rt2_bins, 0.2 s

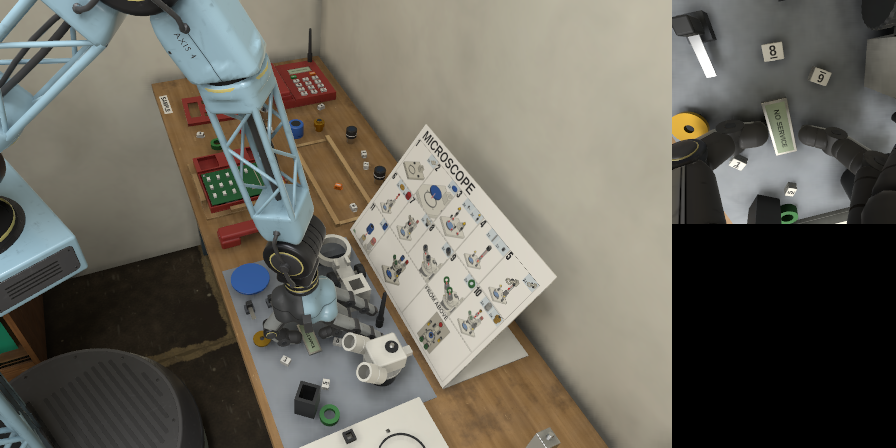R 430 -393 7, 9 -6 -99, 80 -59 11, 30, tips 0 -28 158, 30 125 157, 0 25 160, -30 125 157. Base. Camera 21 -802 933, 51 46 -72, 70 -71 5

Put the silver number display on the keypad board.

0 128 128 128 128 128 128 218 128 128 128 128 128 128 128 127 128 128 128 128 128 128 128
